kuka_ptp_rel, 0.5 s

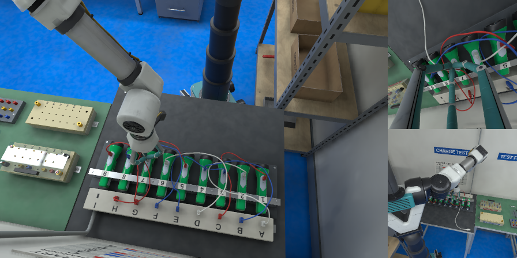R joints -62 120 8 114 72 -41 54, 397 -487 885, -4 -14 -99, 100 3 -4, 0, tips 0 -6 198, 5 3 199, -7 3 199. Torso joints 518. Base. Camera 668 -429 1594, -39 16 -91, 40 92 0

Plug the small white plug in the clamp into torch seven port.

PTP_REL {A1 1.28, A2 0.36, A3 0.01, A4 0.30, A5 1.47, A6 -0.70, A7 -0.80}
GRIP(0.0)
SET_thumb({thumb_x 0.0, thumb_y -2.2, thumb_z 1.5})
SET_index({index_x 2.9, index_y 2.1, index_z 1.6})
SET_middle({middle_x -3.1, middle_y 2.2, middle_z 2.2})
